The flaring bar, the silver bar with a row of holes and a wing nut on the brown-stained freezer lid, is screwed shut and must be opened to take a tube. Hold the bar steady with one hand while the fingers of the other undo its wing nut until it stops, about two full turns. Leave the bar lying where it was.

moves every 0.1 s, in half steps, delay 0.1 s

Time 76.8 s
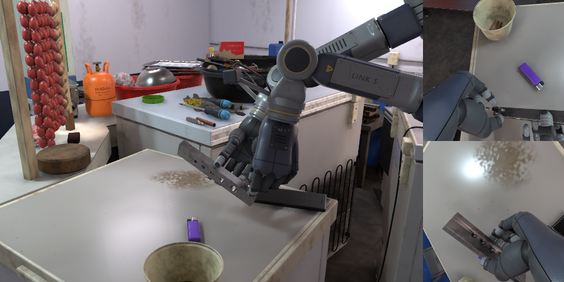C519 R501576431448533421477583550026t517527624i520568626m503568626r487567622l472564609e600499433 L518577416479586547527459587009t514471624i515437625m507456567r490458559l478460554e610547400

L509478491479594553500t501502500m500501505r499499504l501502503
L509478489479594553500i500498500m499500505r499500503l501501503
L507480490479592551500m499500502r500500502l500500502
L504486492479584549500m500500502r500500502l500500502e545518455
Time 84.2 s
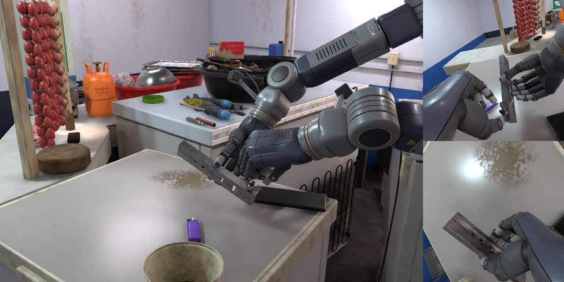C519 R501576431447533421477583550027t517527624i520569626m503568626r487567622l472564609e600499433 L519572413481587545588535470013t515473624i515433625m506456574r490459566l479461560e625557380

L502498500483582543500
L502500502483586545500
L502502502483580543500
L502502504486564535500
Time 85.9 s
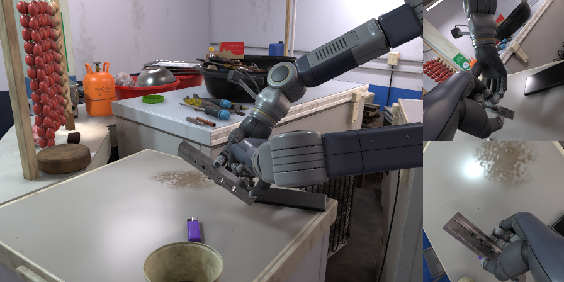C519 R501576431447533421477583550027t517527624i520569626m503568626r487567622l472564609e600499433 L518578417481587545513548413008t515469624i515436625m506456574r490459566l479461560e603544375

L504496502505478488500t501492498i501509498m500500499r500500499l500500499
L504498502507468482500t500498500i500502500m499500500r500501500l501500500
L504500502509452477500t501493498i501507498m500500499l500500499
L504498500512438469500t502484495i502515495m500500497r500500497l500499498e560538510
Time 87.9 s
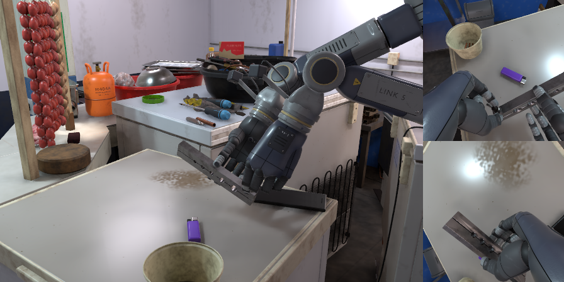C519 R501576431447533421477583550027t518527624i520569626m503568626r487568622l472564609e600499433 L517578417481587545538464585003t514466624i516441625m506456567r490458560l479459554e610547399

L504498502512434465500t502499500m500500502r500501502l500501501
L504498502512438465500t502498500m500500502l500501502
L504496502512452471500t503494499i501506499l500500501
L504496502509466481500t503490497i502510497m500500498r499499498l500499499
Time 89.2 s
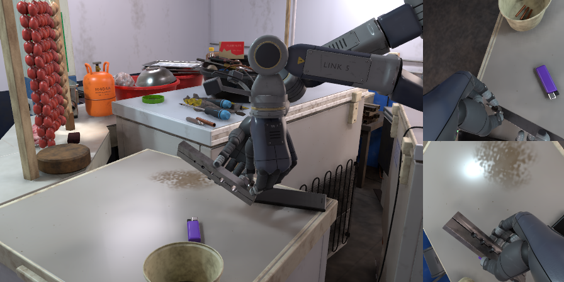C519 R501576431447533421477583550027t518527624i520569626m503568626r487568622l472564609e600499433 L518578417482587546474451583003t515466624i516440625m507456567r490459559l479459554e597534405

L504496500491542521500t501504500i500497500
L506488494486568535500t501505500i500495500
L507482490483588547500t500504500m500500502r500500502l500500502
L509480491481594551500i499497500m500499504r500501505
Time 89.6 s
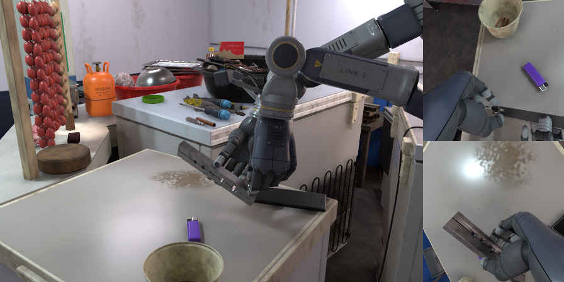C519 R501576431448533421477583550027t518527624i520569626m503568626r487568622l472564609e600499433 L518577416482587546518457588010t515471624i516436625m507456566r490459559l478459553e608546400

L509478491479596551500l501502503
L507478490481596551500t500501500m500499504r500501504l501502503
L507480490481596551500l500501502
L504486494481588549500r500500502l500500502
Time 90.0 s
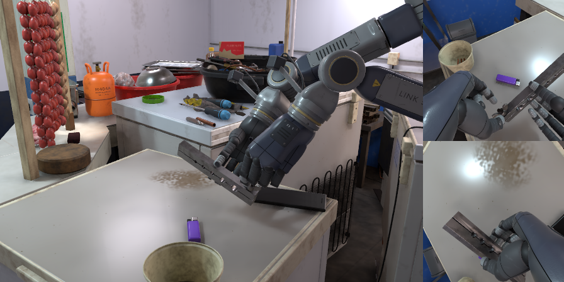C519 R501576431447533421477583550027t518527624i520569626m503568626r487568622l472564609e600499433 L519572414483587546584489553013t515472624i515434625m507455571r490460564l479461557e624556389

L502494498483580543500m499500502l500500502
L502500500485578541500
L502500500485576539500
L502500500485574539500m500501501
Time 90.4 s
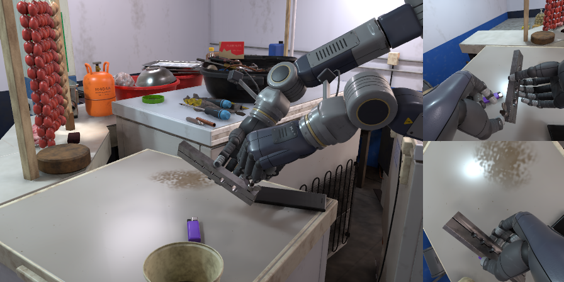C519 R501576431447533421477583550027t518527624i520569626m503568626r487568622l472564609e600499433 L519571413482587545597523495013t515472624i515434625m506455573r490460566l478461559e627558383

L502498500485578541500
L502498500485580543500m500501501
L502500500483582543500
L502502502483586543500
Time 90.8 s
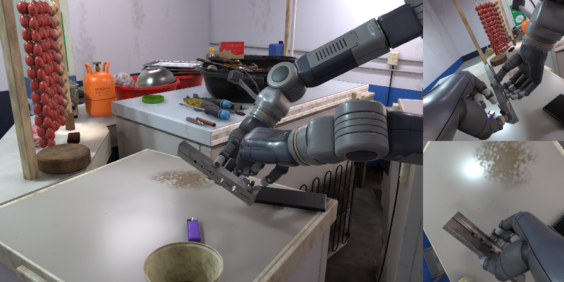C519 R501576431447533421477583550027t518527624i520569626m503568626r487568622l472564609e600499433 L519571413481587545567545441012t515472624i515434625m506457574r490460566l478461559e617554377

L502500502485578541500
L502500502488560533500
L501508508491538519500
L501518514496518508500
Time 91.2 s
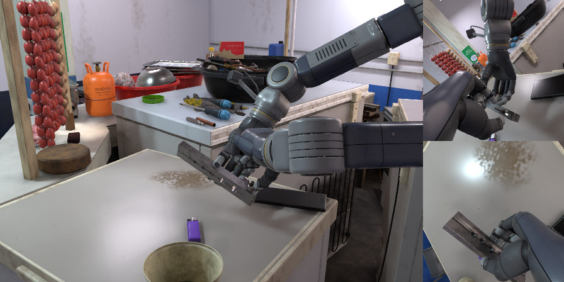C519 R501576431447533421477583550027t518527624i520569626m503568626r487568622l472564609e600499433 L519572414481587546515549414012t515472624i515434625m506457574r490460566l478461559e604545373

L499524516
L499522514
L499514510
hold
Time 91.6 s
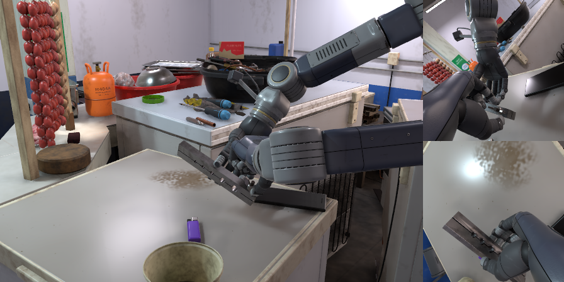C519 R501576431447533421477583550027t518527624i520569626m503568626r487568622l472564609e600499433 L518577416482587546511548413012t515472624i515434625m506457574r490460566l478461559e602544374

L502500502
hold
hold
L504496502498498498500t500496500i500505500
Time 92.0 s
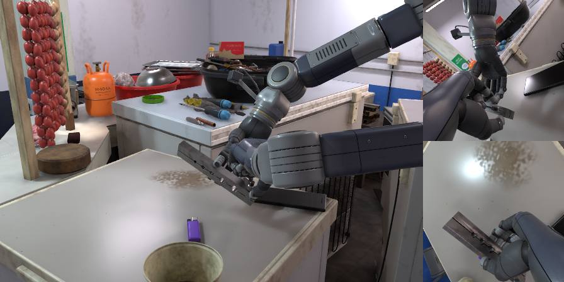C519 R501576431447533421477583550027t518527624i520569626m503568626r487568622l472564609e600499433 L518578417482587546511548413012t515472624i515434625m506457574r490460566l478461559e602544374

L504496504498496498500
L504498504500492496500i500505500
L502498502502488494500t500497501
L502498502505478488500t500494499i501508498m500500499r500500499
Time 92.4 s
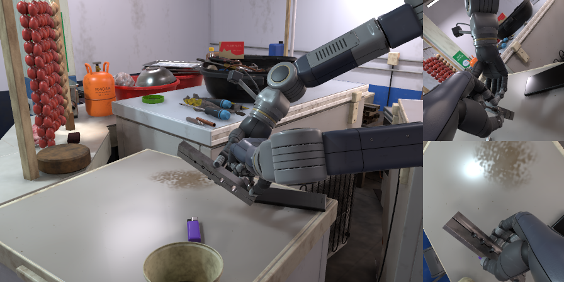C519 R501576431447533421477583550027t518527624i520569626m503568626r487568622l472564609e600499433 L517578417482588545518548414006t515468624i515439626m506457574r490460566l478461559e604545375

L504496502507466482500t500499500i500501500m500499500r500500501
L504498502510450475500t500499500m500500501r500500501e552534505
L504498500512436469500i500498500m500500501
L504498500514428465500
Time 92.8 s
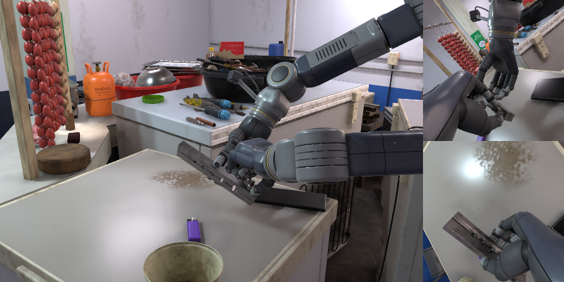C519 R501576431448533421477583550027t518526624i520569626m503568626r487568622l472564609e600499433 L517578417483588545555546430004t514468625i516440625m506456575r490460567l478461559e615552376

L504498502514428463500
L502498502514428465500
L502498504514428465500
L502498504514428465500
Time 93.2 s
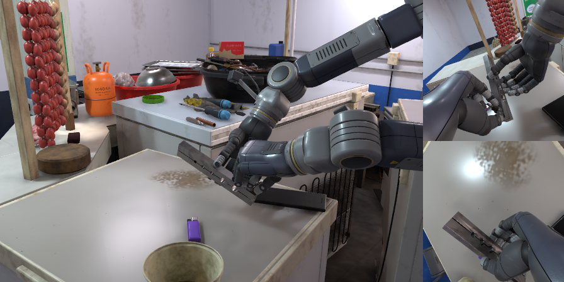C519 R501576431447533421477583550027t518526624i520569626m503568626r487568622l472564609e600499433 L518578417482588545592531476004t514467625i516439625m506456575r490460567l478461559e626557381

L502498502514430465500t502499500i499500501
L504498502514430463500
L504498502514428463500t502498499
L502500502514426463500
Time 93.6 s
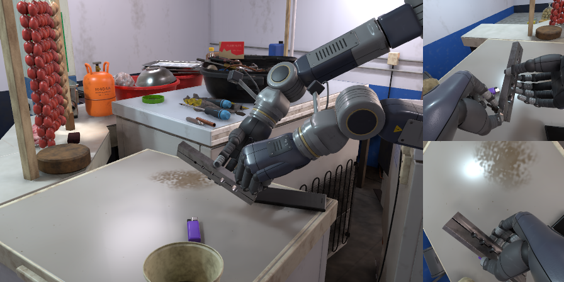C519 R501576431448533421477583550027t518526624i520569626m503568626r487568622l472564609e600499433 L518578417482587545596504529005t514467625i515439626m506456575r490460567l478461559e627557386

L502500502514428463500
L502498502515428461500t502498500
L502498502515428461500i500501499
L502498502513428461500
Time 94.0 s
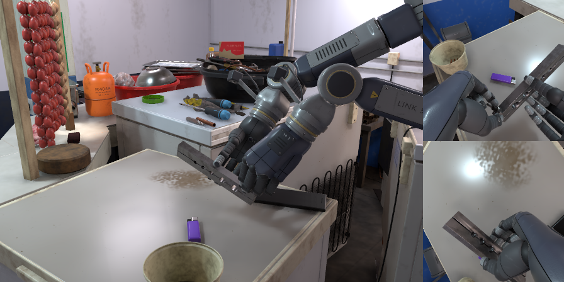C519 R501576431447533421477583550027t518526624i520569626m503568626r487568622l472564609e600499433 L517578417481587546564476573004t515467624i515439626m506456575r490460567l478461559e617553394

L504498502513428461500
L504498502515428461500
L504498502515428461500
L504498504515430461500t503499500
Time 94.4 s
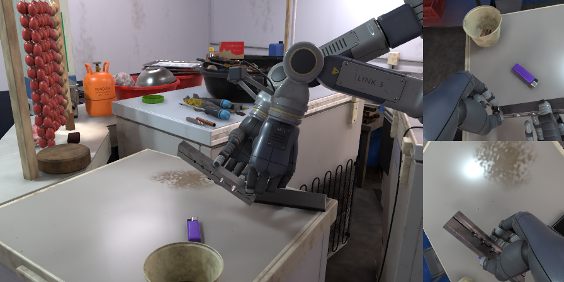C519 R501576431447533421477583550028t518526624i520569626m503569626r487568622l472564609e600499433 L517578417481587545509456589004t515466624i515439625m506456575r490460567l478461559e604543402

L504498504514434465500
L506496502512448471500
L506496502509462477500
L506496500507472482500
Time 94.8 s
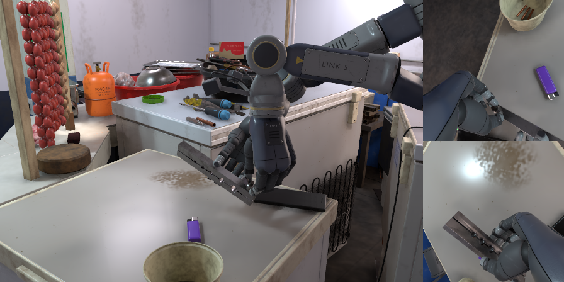C519 R501576431447533421477583550028t518526624i520570626m503569626r487568622l472564609e600499433 L517578417482588545464452580004t514467625i515439625m506456575r490460567l478461559e594531406

L504498500505478488500
L504498500502486494500
Lt506498499
Li500501499
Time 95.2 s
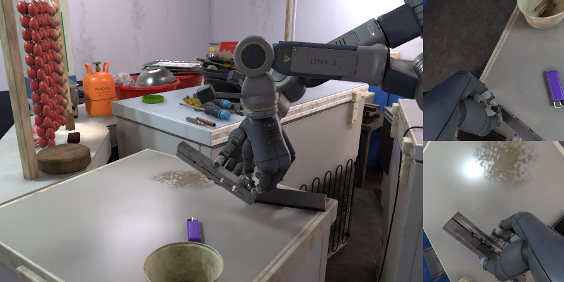C519 R501576431448533421477583550028t518526624i520570626m503569626r487568622l472564609e600499433 L518578417482588545453452574005t512468624i516439625m506456575r490460567l478461559e592528406

Lt507497499
Lt508496500i499501500
Lt505495499i500503499m500500499r500500499
Lt504490497i501509497m500500497r500500497l501500498
L502498498t504484495i502515495
Lt504485496i502513496m500500497r500500497l501500497
Lm500500497r500500497
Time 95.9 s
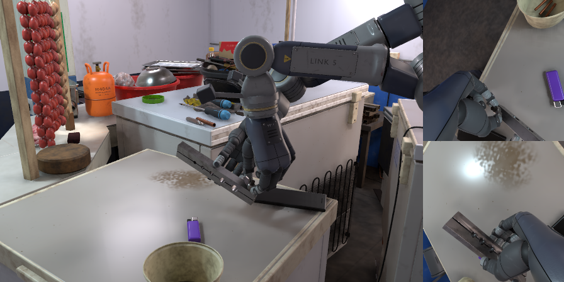C519 R501576431448533421477583550028t518526624i520570626m503569626r487568622l472564609e600499433 L517578417482588545453452574001t510465623i516442624m506456572r490460564l479461558e592528405

Lt505490497i501509497m500500497r500500497l500500498
Lt505492498i501507498m500500497r500500497l500500498
L504498500500504502500t503496499i501504499m500500499r500500499l500500499
L506498502498514506500t500499500i500501500m500500501r500500501l500500501
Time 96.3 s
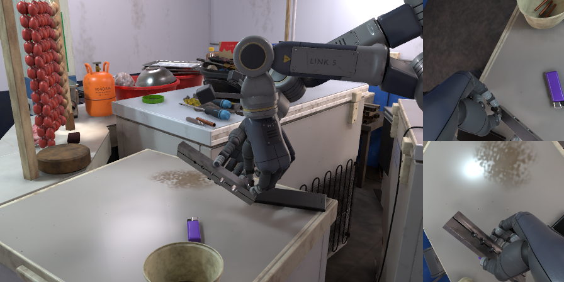C519 R501576431447533421477583550028t518526624i520570626m503569626r487568622l472564609e600499433 L517578417482588545454452575001t511465623i516442625m506456569r490460560l479460555e592528405

L506498502495524510500t500501500i500499500m500500502
L506494498493530514500t500502500i500498500
L506488496493528516500t500504500i500497500r500500501
L506482492495524514500t500508500i499492500m500500501r500500501l500500501
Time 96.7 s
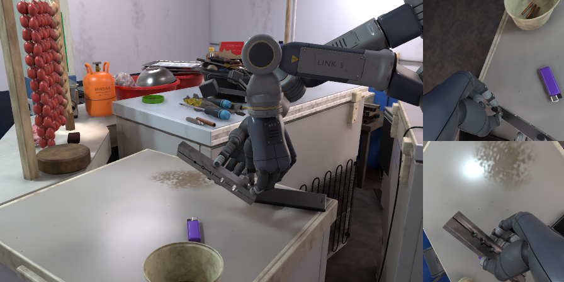C519 R501576431448533421477583550028t518526624i520570626m503569626r487568622l472564609e600499433 L518577416483588545472452583004t511467624i516440625m506456570r490460562l479460556e596534405

L509472487495526514500t502512500i499487500m500500502r500500502l500500502
L511458477493532516500t503510500
L516442465489538519500m500500502r500500502l500500502
L521426449485542521500t502503500
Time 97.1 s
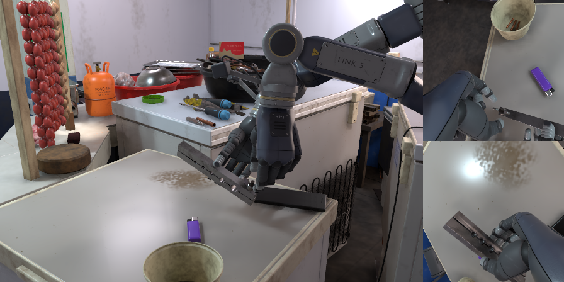C519 R501576431447533421477583550028t518526624i520570626m503569626r487568622l472564609e600499433 L519570412483588544497455589022t513479624i515428625m506456572r490460564l478460558e602540402

R502494504502496502500 L524416437481540521500i500499500m500500502r500500502
R497490510506490506500 L526412430479532517500
R493486518513482511500 L527412428477528515500
R488482525521472513500 L527414426477526515500
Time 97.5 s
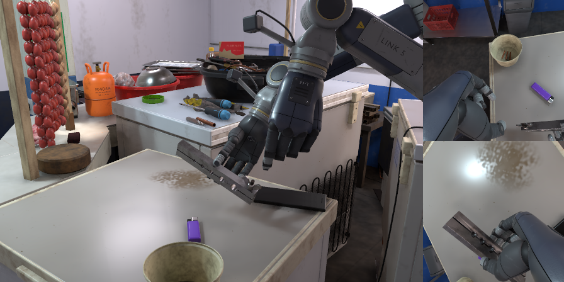C519 R501575432451534420472581551028t518526624i520570626m503569626r487568622l472564609e599500434 L524552398481591536527470591024t514480624i515426625m506456574r490460566l478460559e604544394

R486478529523466517500 L527414426477526515500
R486476529525464520500 L527414426477526515500
R486476529525464520500 L526418432477524515500
R486476529525464518500 L524430439479520513500
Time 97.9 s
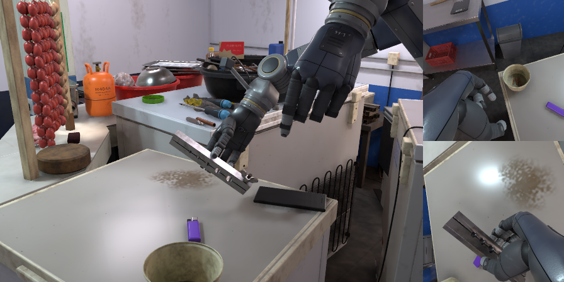C519 R498572438467544416448566555028t518526624i520570626m503569626r487568622l472564609e596503438 L529533381476594524548490587025t514480624i515426625m506456574r490460566l478460559e602544387

R486476529525464518500 L521442451483518509500
R484476529525464518500e476502531 L516456465490514507500
R484474529525464518500e476498531 L509472479494508504500
R486472529525464520500e476500531 L505488490496502502500
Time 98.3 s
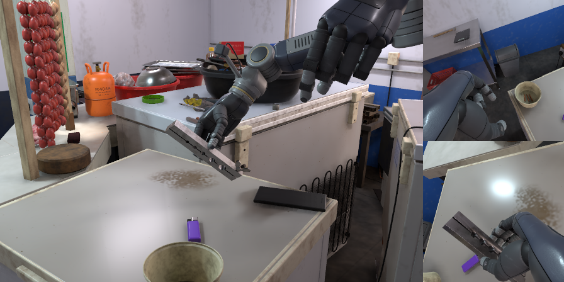C519 R494568444484557419426547548028t518526624i520570626m503569626r487568622l472564609e592504444 L533522371472595517558502581025t514480624i515426625m506456574r490460566l478460559e600542382

R486474529525464520500e480504531 L504496498
R486474527525464518500e480502533
R488476527527464518500e478498533
R488474527525464518500
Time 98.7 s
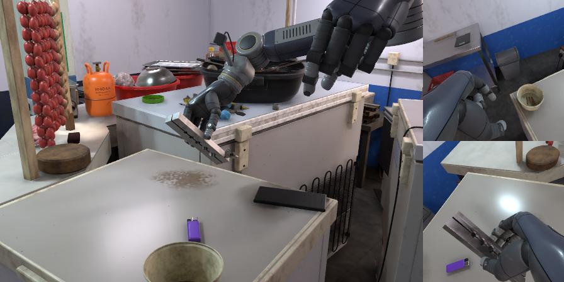C519 R491564450496571429410528533028t518526624i520569626m503569626r487568622l472564609e587504449 L533522370472595516558503581025t514480624i515426625m506456574r490460566l478460559e600542382

R486474525525464518500
R486474525527464518500
R488476525527466516500
R488474525525466516500
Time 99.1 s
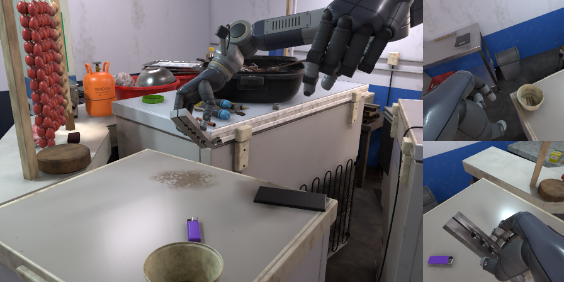C519 R488560456504584445401511510028t518526624i520569626m503569626r487568622l472564609e584504456 L533522370472595516558503581025t514480624i515426625m506456574r490460566l478460559e600542382

R489474523525464516500
R488476525527464518500
R490476525527464518500
R491474523527464516500
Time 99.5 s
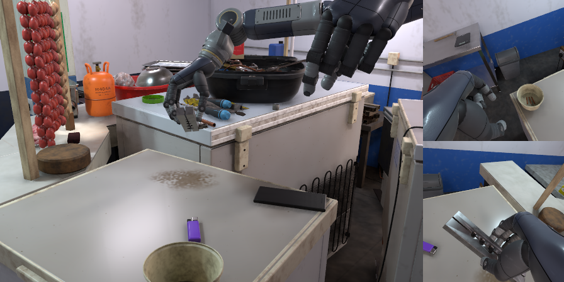C519 R485556462505593465401500484028t518526624i520569626m503568626r487568622l472564609e580502463 L533522370472595516558503581025t514480624i515426625m506456574r490460566l478460559e600542382

R491474523527464516500
R492476524527464516500
R492476524527464516500
R492476524527464516500
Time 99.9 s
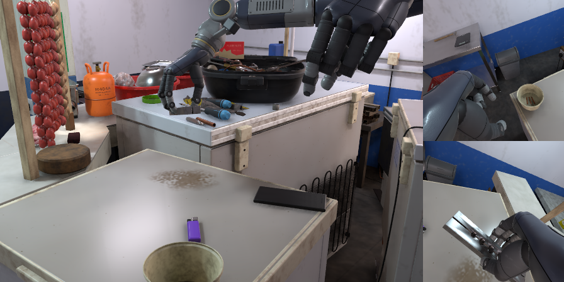C519 R482552468501599486410495456028t518526624i520569626m503568626r487568622l472564609e578499469 L533522370472595516558503581025t514480624i515426625m506456574r490460566l478460559e600542382

R493478522525468514500
R495480520521472511500
R497482516517476511500
R501486512513482509500
